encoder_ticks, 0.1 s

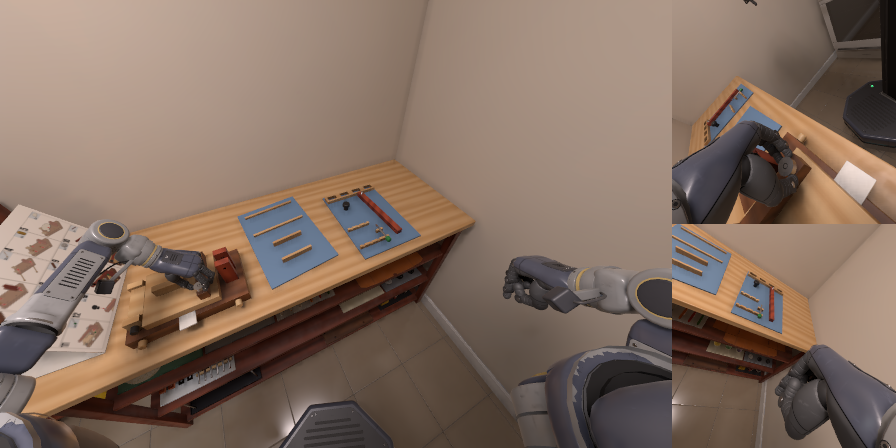R joints 107 42 -52 129 65 -105 -7, 303 -390 262, -1 0 -100, 100 1 -1, 0, tips 21 44 80, 17 48 124, 6 44 75, -10 40 66, -22 38 59. L joints 65 66 -79 61 101 -89 -95, 470 359 118, 0 -1 -100, -3 100 -1, 24, tips 17 -28 124, 24 -66 125, 5 -67 125, -10 -41 60, -22 -40 53. Torso joints 690. Base. Camera 113 -7 703, 70 -6 -72, -9 -100 0
3260,2524,1451,3512,2787,852,1966,0,21,44,80,17,48,124,6,44,75,-10,40,66,-22,38,59,2786,2794,1144,2743,3199,1031,969,24,17,-28,124,24,-66,125,5,-67,125,-10,-41,60,-22,-40,53,690,0,0,2048

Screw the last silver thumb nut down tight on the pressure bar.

3259,2527,1454,3512,2790,851,1968,0,21,44,80,17,47,125,6,44,74,-10,40,67,-22,38,59,2886,2760,1128,2869,3152,1161,1203,29,16,-25,124,24,-70,125,5,-70,125,-10,-40,60,-21,-40,53,688,0,0,2048
